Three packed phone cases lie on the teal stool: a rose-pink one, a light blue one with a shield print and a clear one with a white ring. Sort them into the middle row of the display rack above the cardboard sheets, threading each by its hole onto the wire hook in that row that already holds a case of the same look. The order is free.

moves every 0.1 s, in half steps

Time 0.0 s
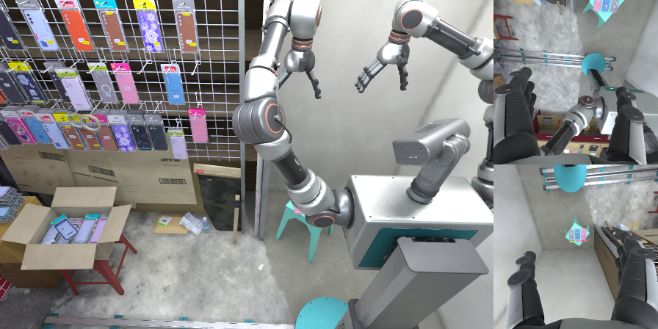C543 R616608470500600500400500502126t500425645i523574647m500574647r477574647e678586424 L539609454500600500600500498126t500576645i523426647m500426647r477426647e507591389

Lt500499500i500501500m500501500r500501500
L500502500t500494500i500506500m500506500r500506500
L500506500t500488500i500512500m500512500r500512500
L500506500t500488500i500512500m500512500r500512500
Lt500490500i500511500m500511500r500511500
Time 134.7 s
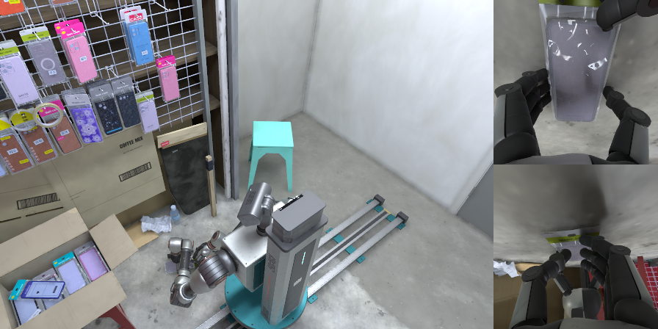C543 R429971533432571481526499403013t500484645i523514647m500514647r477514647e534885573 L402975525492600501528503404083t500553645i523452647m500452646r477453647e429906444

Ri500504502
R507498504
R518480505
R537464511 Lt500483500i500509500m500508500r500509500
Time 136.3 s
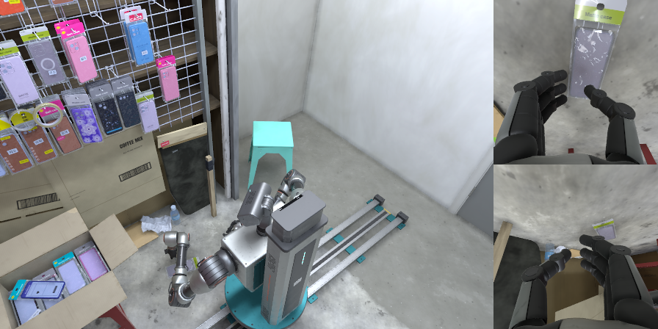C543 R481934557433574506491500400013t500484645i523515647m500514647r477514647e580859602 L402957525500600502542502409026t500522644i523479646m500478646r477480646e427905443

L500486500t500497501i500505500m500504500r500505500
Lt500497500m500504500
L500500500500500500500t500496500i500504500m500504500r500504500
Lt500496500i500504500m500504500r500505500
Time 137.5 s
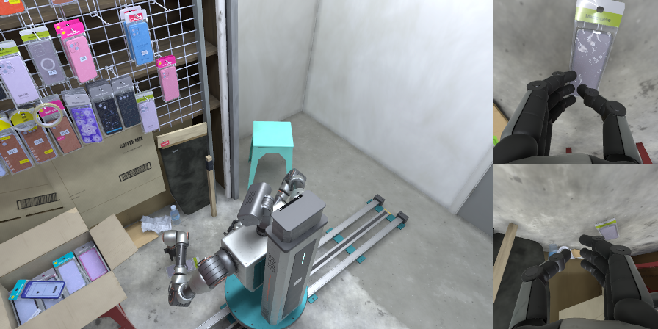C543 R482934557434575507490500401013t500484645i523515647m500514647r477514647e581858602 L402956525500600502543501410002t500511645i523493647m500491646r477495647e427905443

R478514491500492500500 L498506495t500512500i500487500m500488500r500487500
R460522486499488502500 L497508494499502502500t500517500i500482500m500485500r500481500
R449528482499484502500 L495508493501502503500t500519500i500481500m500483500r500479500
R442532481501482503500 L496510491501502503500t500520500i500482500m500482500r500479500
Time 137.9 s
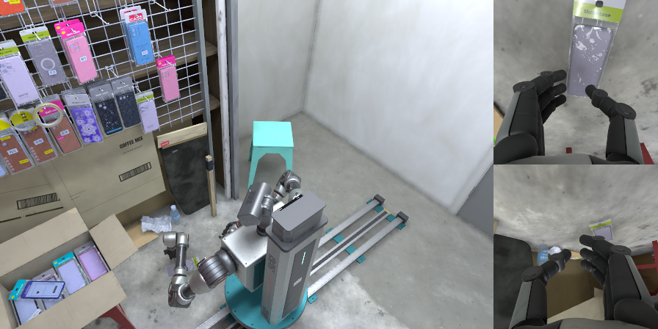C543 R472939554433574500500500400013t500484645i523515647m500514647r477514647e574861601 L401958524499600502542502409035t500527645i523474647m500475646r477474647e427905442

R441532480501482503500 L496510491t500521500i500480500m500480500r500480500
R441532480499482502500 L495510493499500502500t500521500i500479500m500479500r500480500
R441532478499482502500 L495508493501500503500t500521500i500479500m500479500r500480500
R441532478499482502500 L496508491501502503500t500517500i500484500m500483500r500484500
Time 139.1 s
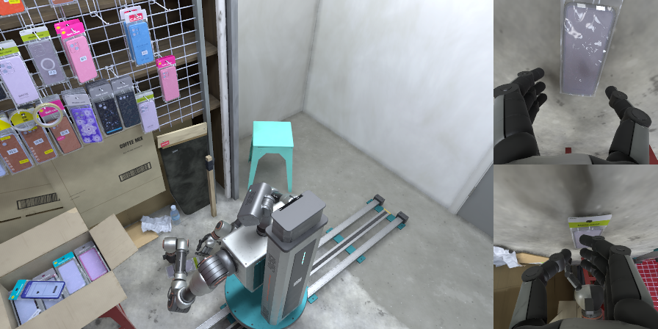C543 R434961540434571474537500407013t500484645i523515647m500514647r477514647e538873586 L398964519495600502540504408097t500558645i523444647m500444647r477444647e427906437

R470532489500498500500 L495510493499502502500
R474532489 L497508494501502503500
R478532491 L498508492501502503500
R483528493500500500500 L497508494
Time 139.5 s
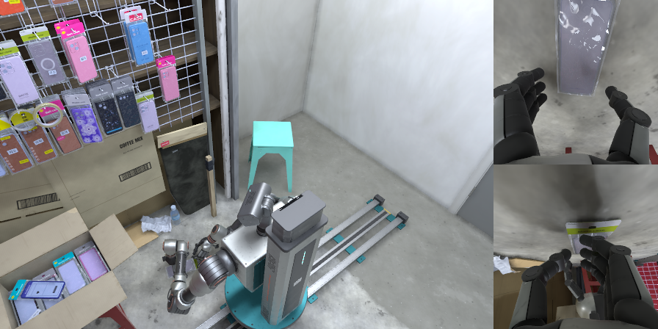C543 R429968538434571473538500407013t500484645i523515647m500514647r477514647e533879579 L397966517493600502538505408097t500558645i523444647m500444647r477444647e427906435

R491522495 L495510493499502502500
R496514498 L497508494
R500514500 L499504497
R499512502
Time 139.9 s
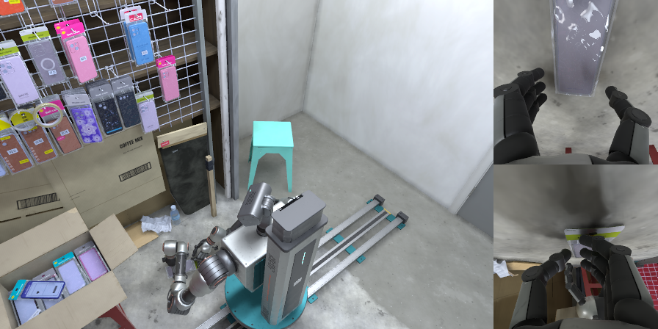C543 R428970537434570473538500407013t500484645i523514646m500514647r477514647e532882576 L397967516492600502537505407097t500558645i523444647m500444647r477444647e427906434

hold
Ri500500501
hold
hold
Ri500500502
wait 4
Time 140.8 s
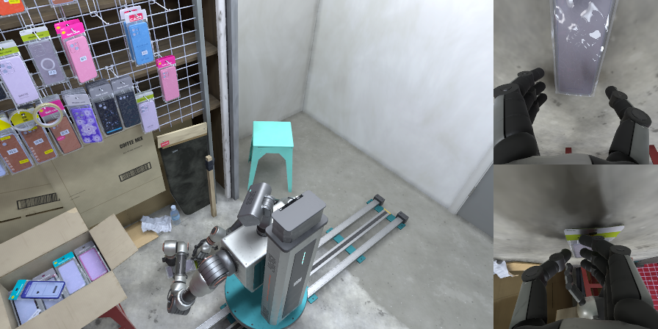C543 R428970537435571473538499407013t500484645i523514646m500514647r477514647e532881576 L397967516492600502537505407097t500558645i523444647m500444647r477444647e427906434

L500504500
L500510500
Ri500501502 L500516500
L501518498
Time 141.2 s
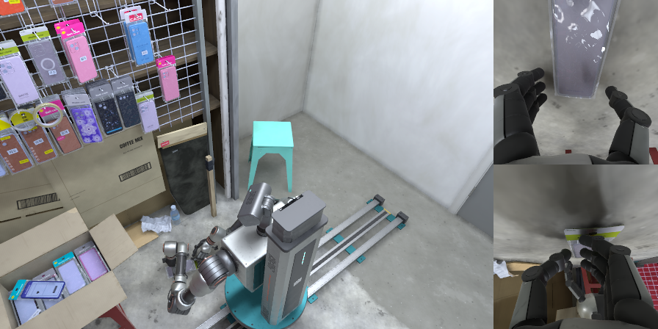C543 R428970537435571473538499407013t500484645i523514646m500514647r477514647e532881576 L397970516492600502537505407097t500558645i523444647m500444647r477444647e427906434

L501518498
L500518500
L500518500
L500518500
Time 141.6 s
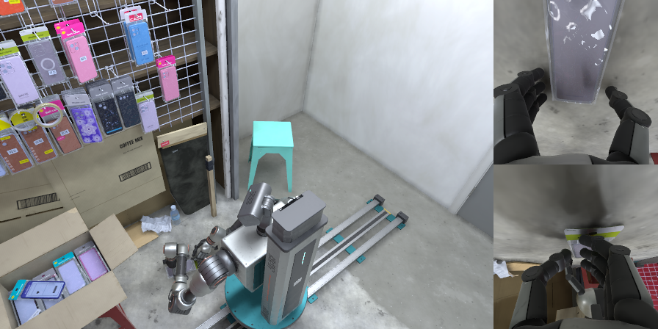C543 R428970537435571473538499407013t500484645i523514647m500514647r477514647e532881576 L397973516492600502537505407097t500558645i523444647m500444647r477444647e428907435

L500514500
L500508500
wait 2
Ri500502502
L503500499t500496500i500502500m500503500r500502500
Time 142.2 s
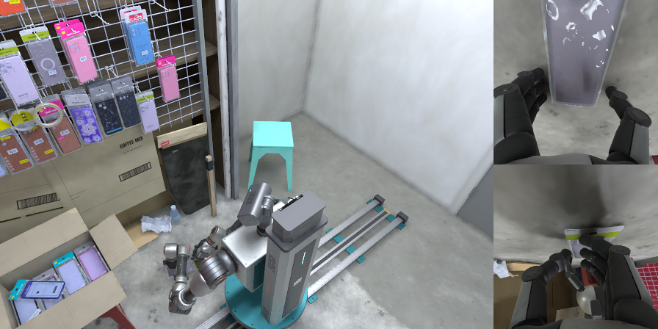C543 R428970537435571473538499407013t500484645i523514647m500514647r477514647e532881576 L397975516492600502537505407097t500558645i523444647m500444647r477444647e428907435

L504500500t500494500i500504500m500505500r500504500
hold
L500502500i500504500m500505500r500504500
Li500504500m500505500r500504500
Li500504500m500505500r500504500
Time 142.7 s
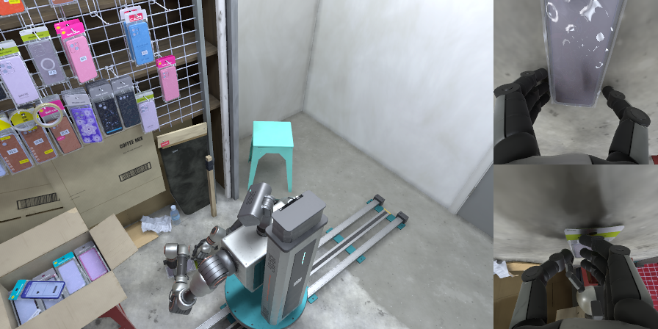C543 R428970537435571473538499407013t500484645i523514647m500514647r477514647e532881576 L397975516492600502537505407085t500553645i523449647m500451647r477449647e428907435

Ri500502501 Lt500498500i500504500m500505500r500504500
Lt500497500i500504500m500505500r500504500
Lt500496500i500505500m500505500r500504500
Lt500496500i500499500m500499500r500504500
Lt500501500i500499500m500499500r500504500
Lr500504500
Lt500497500i500502500m500503500r500501500
Ri500502502 Lt500493500i500504500m500504500r500502500
hold
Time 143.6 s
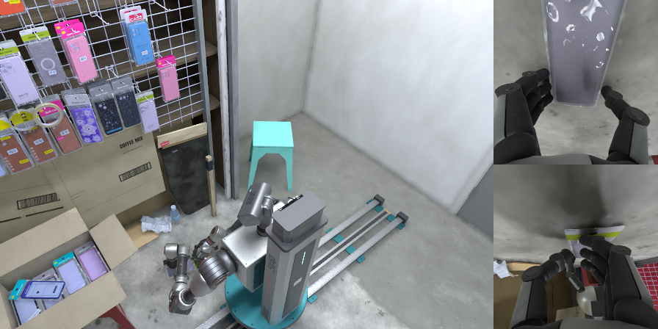C543 R428970537435571473538499407013t500484645i523514646m500514647r477514647e532881576 L397975516492600502537505407078t500550645i523452647m500454646r477455647e428907435

Li500504500m500504500r500504500
Lt500494500m500504500
hold
Li500504500m500504500r500504500
R502508501 Lt500496500i500503500m500503500r500503500
R504496497 Lt500499500i500501500m500501500r500501500
R507486495 Lt500501500i500499500m500499500r500499500
R512484486i500501500 Lt500502500i500498500m500498500r500498500
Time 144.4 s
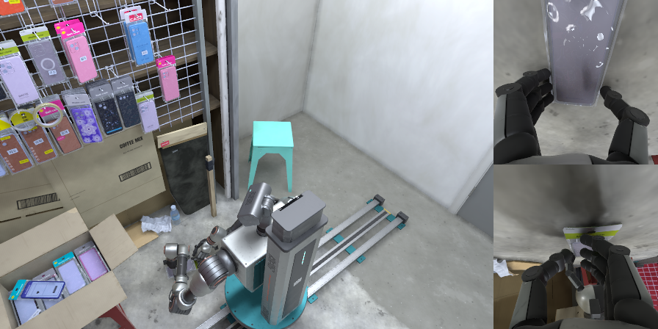C543 R429969537435571473538500407013t500484645i523516648m500514647r477514647e532880577 L397975516492600502537505407077t500549645i523453647m500455646r477456647e428907435

R519492476i500499499 Lt500503500i500497500m500497500r500497500
R518502475 Lt500504500i500496500m500496500r500496500
R516508479i500499499 Lt500507500i500494500m500492500r500492500
R511510488 Lt500508500i500492500m500491500r500490500
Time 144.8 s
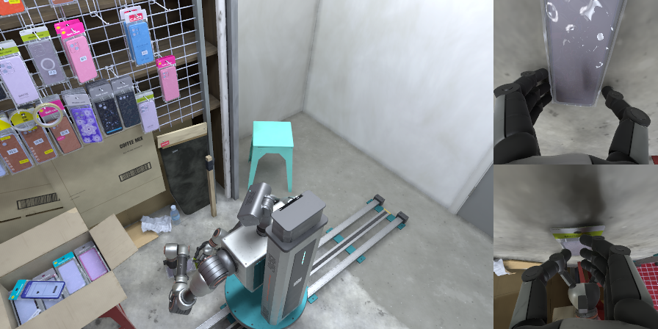C543 R432969532434571473538500407013t500484645i523515647m500514647r477514647e535882577 L397975516492600502537505407085t500553645i523449647m500450647r477452647e428907435

R506512494 Lt500506500i500494500
R501514498 Lt500503500i500497500
R500514500
hold
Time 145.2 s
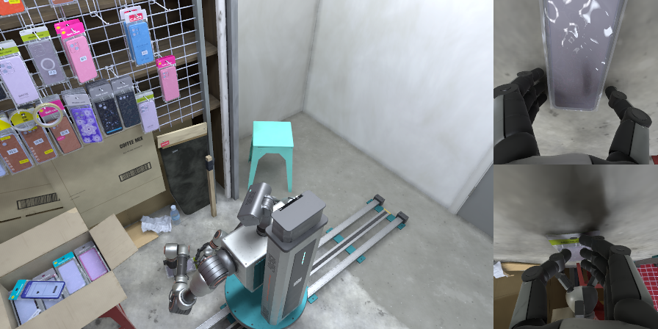C543 R433971531434571473538500407013t500484645i523514646m500514647r477514647e535884576 L397975516492600502537505407096t500558645i523444647m500444647r477444647e428907435

hold
hold
L494502499
Ri500501501 L490502497
hold
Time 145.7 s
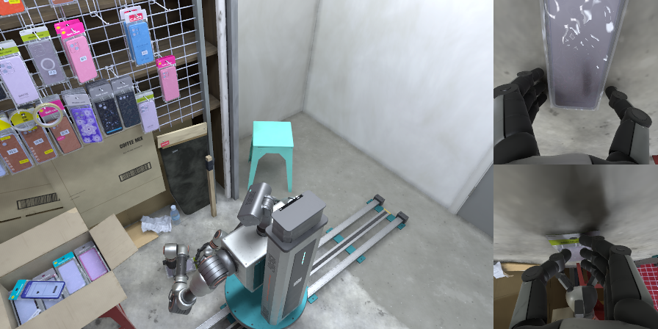C543 R433971531435571473538500407013t500484645i523514646m500514647r477514647e535884576 L396975516492600502537505407097t500558645i523444647m500444646r477444647e428907435

hold
Ri500501502 Lt500495500i500503500m500503500r500502500
Lt500492500i500505500m500505500r500504500
Lt500493500m500505500
Lt500496500i500505500m500505500r500504500
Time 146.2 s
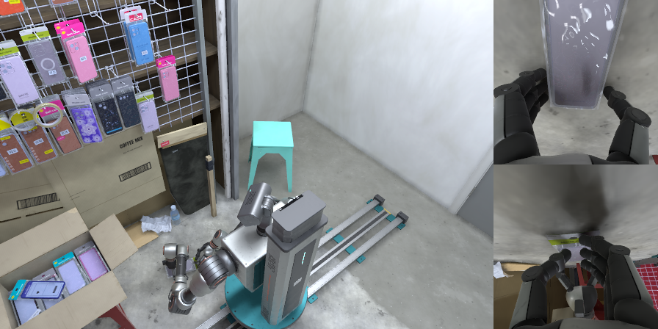C543 R433971531435571473538500407013t500484645i523514647m500514647r477514647e535884576 L396975516492600502537504407087t500553645i523448647m500449646r477448647e428907435

Ri500502501 Li500505500m500505500r500504500
Li500505500m500505500r500504500
Lt500502500i500501500m500501500r500504500
L498502499r500504500
Lt500502500i500499500r500505500
Lt500498500i500501500m500501500r500499500
L500500500t500493500i500503500m500503500r500501500
Lt500489500i500505500m500505500r500503500
Ri500502502 Lt500488500i500506500m500506500r500506500
hold
Lt500489500i500507500m500507500r500507500
hold
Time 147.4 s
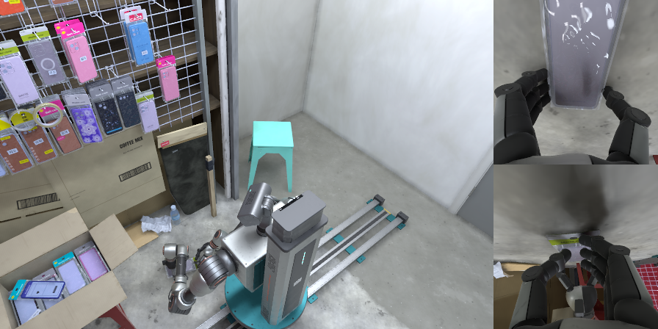C543 R433971531435571473538500407013t500484645i523514647m500514647r477514647e535883576 L396975516492600502537505407082t500552645i523452646m500452646r477453647e428907435

Ri500503501
R502506501
R507492504
R515478506
R522466509 Lt500488500i500506500m500507500r500507500
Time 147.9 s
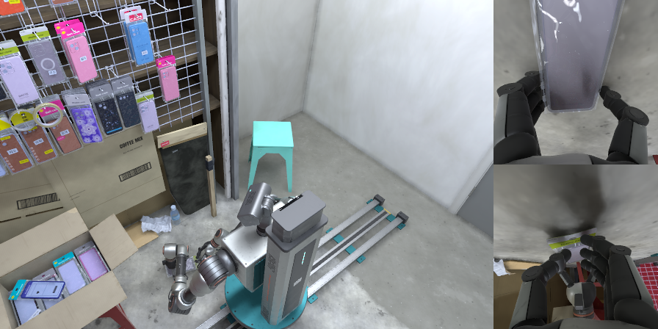C543 R435968532434571473538500407013t500484645i523516648m500514647r477514647e536882579 L396975516492600502537504407072t500546645i523456646m500456646r477456647e428907435

R534464513i500499500 Lt500491500i500505500m500506500r500506500
R554460522i500498499 Lt500491500
R572456531 L500500500t500490499i500505500
R581454536500502500500 L500490500t500489499m500505500r500505500
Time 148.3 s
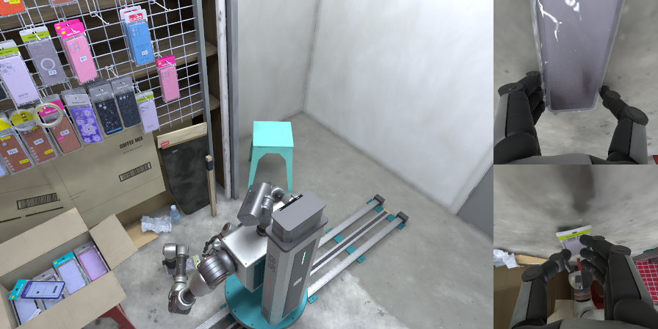C543 R448958537434571474537500407013t500484645i523515647m500514647r477514647e546874589 L396975516492600502537505407071t500546645i523458646m500458646r477458647e428907435

R582454537500506500500 L500480500
R581450539499512497500 L500476500
R579448539499520497500 L500474500500498500500
R571446542499528497500 L500472500501496498500
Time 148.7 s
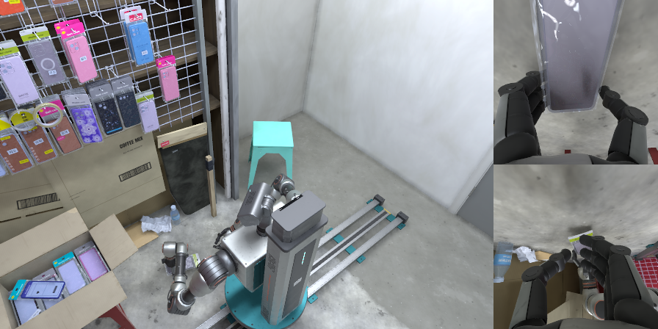C543 R466947546433572482525500403013t500484645i523515647m500514647r477514647e564866598 L395969516492600502538505408071t500546645i523458646m500458646r477458647e427906434

R562450542500534496500 L500470500500496496500
R556452539500536496500 L500460500499490493500
R555452538500536496500e553474510 L497450501501484489500
R555452538500534496500 L500448500502482488500
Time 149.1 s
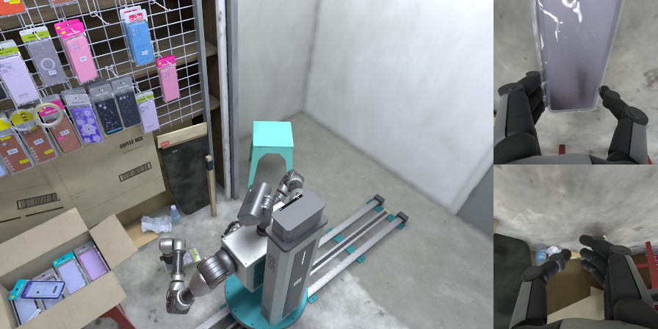C543 R479936555433574500499499400013t500484645i523515647m500514647r477514647e578860602 L395959516498600503547503412071t500546645i523458646m500458646r477458647e426905434

R555454538500534496500 L500450500502482488500
R550456538500534496500 L502454501501478489500
R545458535500532496500 L504456502503474490500
R536468526500524496500 L508460502506470494500
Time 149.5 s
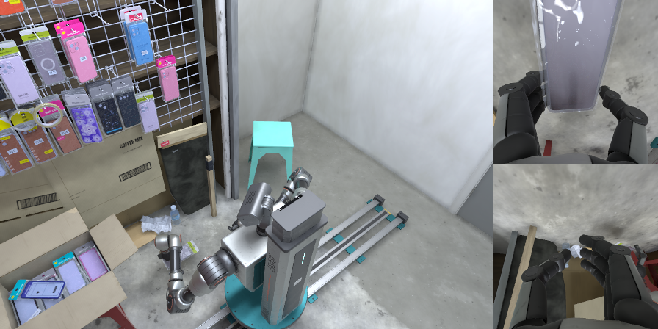C543 R490926564437576516475499403013t500484645i523515647m500514647r477514647e590855602 L396949516505600506562501421071t500546645i523458646m500458646r477458647e426906435

R525478518502516496500 L511462501505468496500
R511490508501510498500 L511462501505466496500
L512462504506466497500
L511464501506466497500e506502494
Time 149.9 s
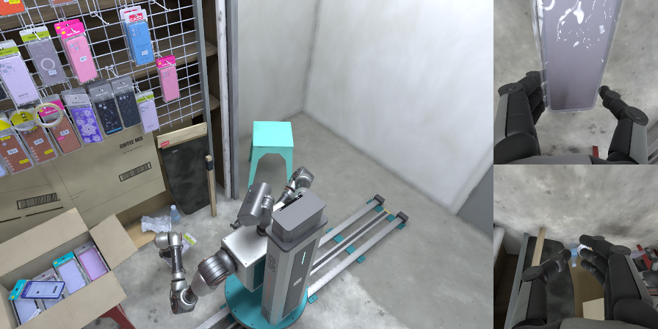C543 R492924565439577520469500405013t500484645i523515647m500514647r477514647e592854602 L399941517505599512580503440071t500546645i523458646m500458646r477458647e430908436

L511464501506466497500e493496487
R500500500 L511462501506468497500e491496486
L510462503507468495500e490496488
L510462503507466495500e489494487
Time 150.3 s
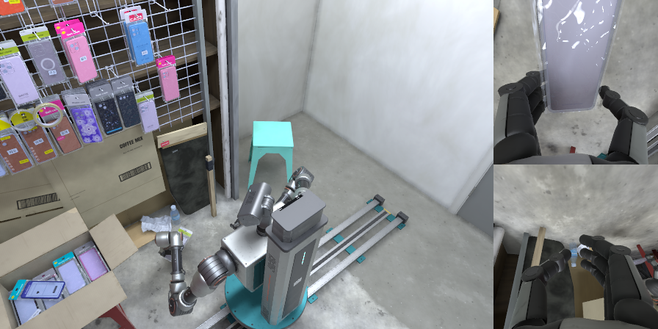C543 R492924565439577520469500405013t500484645i523515647m500514647r477514647e592854602 L401932517504598518593503463071t500546645i523458646m500458646r477458647e429907433

L512464502507466495500e490494488
L512464502506466497500e490494488
L511464501506466497500e490494490
L510464503506468497500e487492491
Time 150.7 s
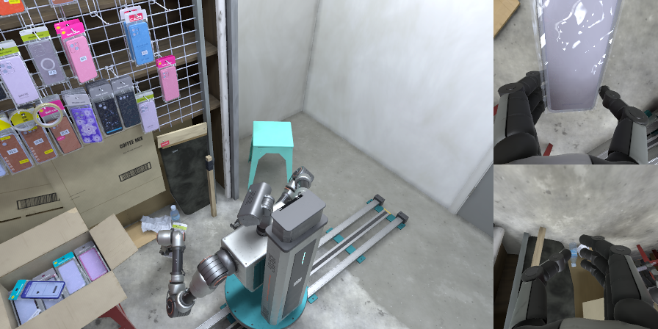C543 R492924565439577520469500405013t500484645i523515647m500514647r477514647e592854602 L404924518501597524599502489071t500546645i523458646m500458646r477458647e427906431

L510466503506472497500e486492492
L508474502505478496500e488492493
L506484501504484497500e491494495
L502492501
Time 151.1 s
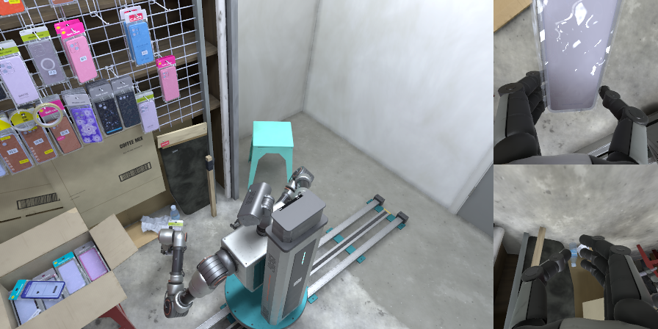C543 R492924565439577520469500405013t500484645i523515647m500514647r477514647e592854602 L405919518499596527600500504071t500546645i523458646m500458646r477458647e424904430

hold
hold
hold
R500498500e496492503 L500498500
R500492500e496488503 L500492500
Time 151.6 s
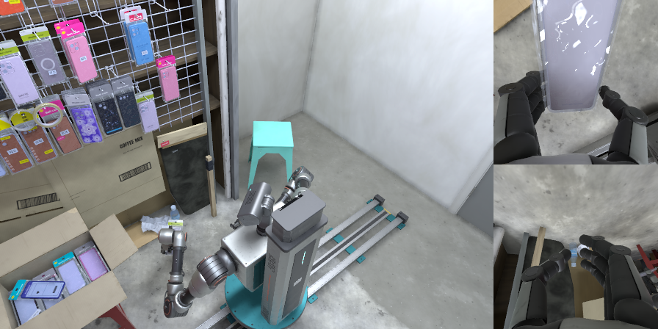C543 R492924565439577520469500405013t500484645i523515647m500514647r477514647e592854602 L405918518499596527600500504071t500546645i523458646m500458646r477458647e424904430

R500486500e500484500 L500484500e498484499
R500476500e500476500 L500476500e498476499
R500468500e500466500 L500468500e501468498
R500462500e500460500 L500462500e500462500
